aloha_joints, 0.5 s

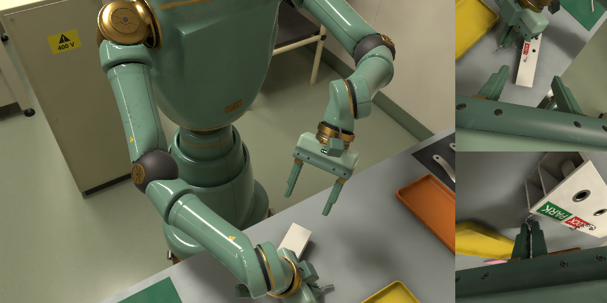R joints 63 19 -31 52 -142 96 88, 659 -179 861, 18 55 -81, -95 30 -1, 5. L joints 81 5 -66 81 -138 87 -24, 550 -115 992, 21 -53 -82, -92 -39 1, 70. Torso joints 293. Camera 827 -512 1645, -54 39 -75, 59 81 0
[1.411, 0.092, -1.153, 1.416, -2.405, 1.510, -0.417, 0.64, 1.107, 0.335, -0.544, 0.905, -2.475, 1.679, 1.535, 0.04, 0.293]

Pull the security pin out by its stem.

[1.412, 0.094, -1.153, 1.419, -2.405, 1.512, -0.416, 0.64, 1.088, 0.338, -0.535, 0.936, -2.489, 1.666, 1.590, 0.00, 0.293]
